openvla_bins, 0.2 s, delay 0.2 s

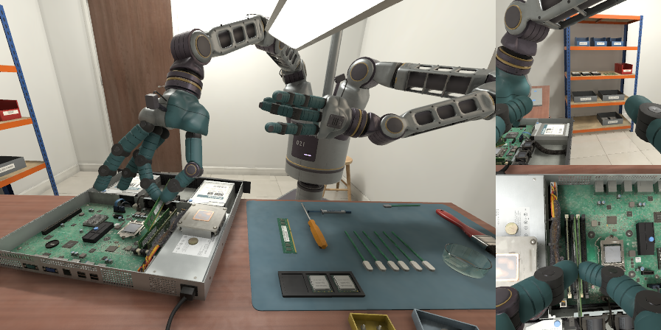R -199 60 514, -18 98 -7, -98 -17 13, 0, tips 0 -15 231, 37 125 232, 0 11 234, -37 124 232. L 68 -183 669, -97 -23 5, 13 -35 93, 117, tips 0 74 232, 37 -164 207, 0 -71 235, -37 -164 207. Camera 358, 4 -93 -36

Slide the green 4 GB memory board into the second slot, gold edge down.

128 137 127 125 124 134 0 128 128 128 128 128 128 128 128 128 128 128 128 128 128 128 128 128 128 149 128 128 128 128 128 128 128 128 128 128 128 128
